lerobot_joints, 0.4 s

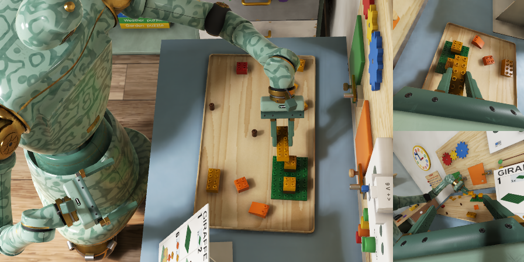R joints 18 30 20 142 -106 77 -38, 443 -178 978, 48 88 -7, 86 -48 -17, 110. L joints 69 34 -38 82 -134 91 -59, 677 185 808, 31 -54 -78, -87 -50 0, 30. Torso joints 166. Base. Camera 1046 -554 2356, -33 37 -87, 84 53 -10
{"right_j1.pos": 17.7, "right_j2.pos": 30.5, "right_j3.pos": 19.7, "right_j4.pos": 142.1, "right_j5.pos": -106.1, "right_j6.pos": 77.5, "right_j7.pos": -38.2, "right_grip.pos": 100, "left_j1.pos": 69.0, "left_j2.pos": 33.8, "left_j3.pos": -37.7, "left_j4.pos": 81.7, "left_j5.pos": -133.5, "left_j6.pos": 91.1, "left_j7.pos": -59.4, "left_grip.pos": 28, "t1.pos": 165.5, "forward.pos": 0.0, "left.pos": 0.0, "turn_left.pos": 0.0}

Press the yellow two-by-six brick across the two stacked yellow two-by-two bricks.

{"right_j1.pos": 17.7, "right_j2.pos": 30.5, "right_j3.pos": 19.7, "right_j4.pos": 142.1, "right_j5.pos": -106.1, "right_j6.pos": 77.5, "right_j7.pos": -38.2, "right_grip.pos": 100, "left_j1.pos": 74.2, "left_j2.pos": 26.4, "left_j3.pos": -41.4, "left_j4.pos": 70.9, "left_j5.pos": -133.1, "left_j6.pos": 89.5, "left_j7.pos": -64.7, "left_grip.pos": 1, "t1.pos": 165.5, "forward.pos": -0.1, "left.pos": 0.0, "turn_left.pos": 0.0}
